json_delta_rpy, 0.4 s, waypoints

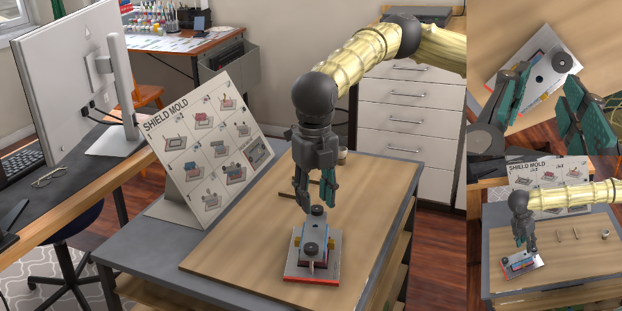R 574 304 140, 0 0 -100, -61 -79 0, 42. Camera 176 1083 698, 55 -70 -46, -81 -58 -9

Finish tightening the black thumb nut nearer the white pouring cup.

{"arm": {"position": {"x": 11.7, "y": -29.3, "z": -17.9}, "rotation": {"roll": -0.4, "pitch": -0.2, "yaw": 30.6}}}
